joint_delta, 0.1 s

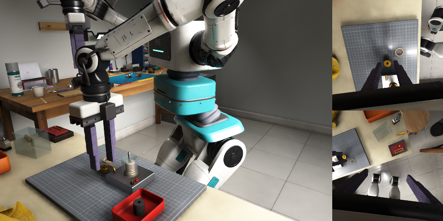R joints 119 6 -92 74 118 -98 70, 441 20 249, 0 0 -100, 0 -100 0, 128. L joints -48 132 33 107 111 -62 161, 439 305 45, 0 0 -100, -86 -51 0, 42. Torso joints 242. Base. Camera 527 885 364, -40 -86 -31, -91 42 -1

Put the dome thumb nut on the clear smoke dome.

R500500500499500500500500 L490503498498495510502500 B500500500
